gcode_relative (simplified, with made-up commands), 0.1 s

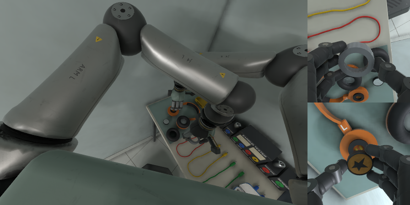R 547 -44 84, 0 0 -100, -98 -19 0, 34, tips 0 -25 145, 23 19 145, 0 27 147, -23 19 145. L 327 -138 142, 0 1 -100, -32 95 1, 46, tips 0 29 144, 23 -26 146, 0 -35 147, -23 -25 146. Base. Camera 129 13 624, 60 12 -79, 19 -98 0

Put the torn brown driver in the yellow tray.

T1 G91 G1 X0.0 Y0.0 Z0.0 A0.0 B0.0 C0.0 S19.4
T1 M100 (thumb) 0.0 1.1 0.0
T1 M100 (middle) 0.0 -1.0 0.0
T2 G91 G1 X0.0 Y0.0 Z0.0 A0.0 B0.0 C0.0 S31.7
